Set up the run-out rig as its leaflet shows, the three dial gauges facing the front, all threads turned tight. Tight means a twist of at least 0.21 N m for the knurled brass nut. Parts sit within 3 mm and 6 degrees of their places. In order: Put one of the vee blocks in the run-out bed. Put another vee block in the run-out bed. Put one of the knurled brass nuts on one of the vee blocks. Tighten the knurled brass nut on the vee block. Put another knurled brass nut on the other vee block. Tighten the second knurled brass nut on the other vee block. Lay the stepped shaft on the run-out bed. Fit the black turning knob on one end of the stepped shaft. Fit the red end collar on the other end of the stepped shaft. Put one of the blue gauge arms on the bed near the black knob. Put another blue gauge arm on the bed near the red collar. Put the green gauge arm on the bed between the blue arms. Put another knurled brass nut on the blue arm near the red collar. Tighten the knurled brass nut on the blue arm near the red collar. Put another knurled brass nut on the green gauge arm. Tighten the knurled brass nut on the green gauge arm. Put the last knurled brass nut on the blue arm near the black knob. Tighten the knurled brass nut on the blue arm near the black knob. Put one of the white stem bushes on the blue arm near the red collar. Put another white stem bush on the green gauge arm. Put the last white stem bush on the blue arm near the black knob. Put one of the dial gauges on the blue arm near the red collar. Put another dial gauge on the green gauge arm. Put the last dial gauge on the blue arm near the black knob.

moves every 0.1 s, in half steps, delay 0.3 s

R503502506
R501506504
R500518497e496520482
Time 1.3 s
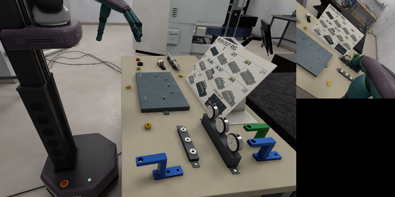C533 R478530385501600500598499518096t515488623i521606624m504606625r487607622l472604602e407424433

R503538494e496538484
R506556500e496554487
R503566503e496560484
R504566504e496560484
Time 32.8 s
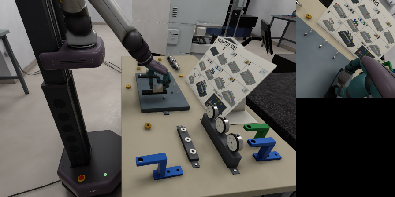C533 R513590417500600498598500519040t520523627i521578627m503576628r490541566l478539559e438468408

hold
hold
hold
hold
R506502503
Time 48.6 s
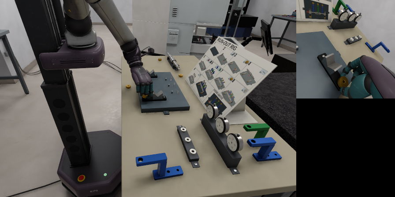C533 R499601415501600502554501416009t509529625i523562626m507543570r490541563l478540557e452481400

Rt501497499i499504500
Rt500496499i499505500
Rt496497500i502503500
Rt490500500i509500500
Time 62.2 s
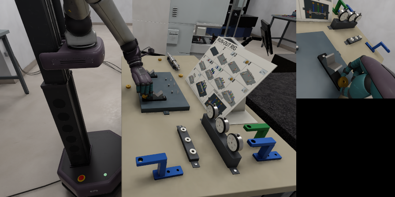C533 R500602415501600502554500416010t510528625i520563626m507543570r490541563l478540557e452481400

Rt501496500i499504500
Rt500496500i500505500
Rt495497500i504503500
Rt488501500i510499500
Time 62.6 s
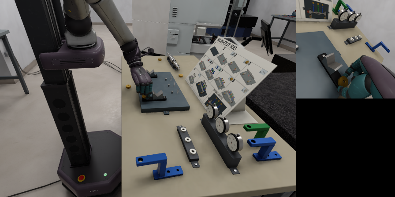C533 R499602415501600501554500416012t516527625i515565626m507543570r490541563l478540557e452481400

Rt484506500i515494500
Rt486508500i514492500
Rt495510500i506491499
Rt506513499i496487497
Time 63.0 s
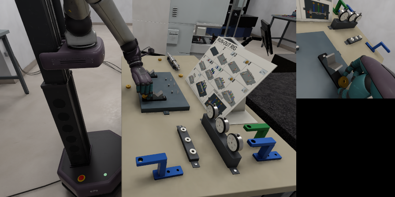C533 R500602415501600502554501416016t508524625i522568626m507543570r490541563l478540557e452481400

Rt513517497i491483494
Rt516511499i492487496
Ri492487495
Rt515511498
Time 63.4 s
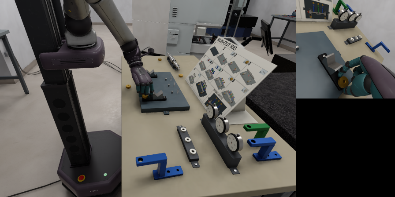C533 R500602415501600502554501416002t500534625i531558625m507543570r490541563l478540557e452481400

Rt514513496i493486494
Rt514515495i493486493
Rt514516494i493485493
Rt514518494i494484493
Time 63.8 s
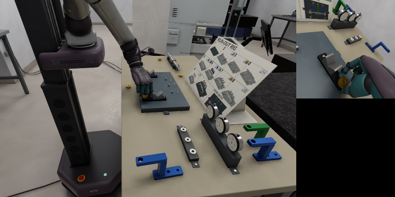C533 R500601415502600501554500416005t504531626i527560626m507543570r490541563l478540557e452481400

Ri496483494
Rt510520493
Rt503500499i497501500
Rt501498499i498503500
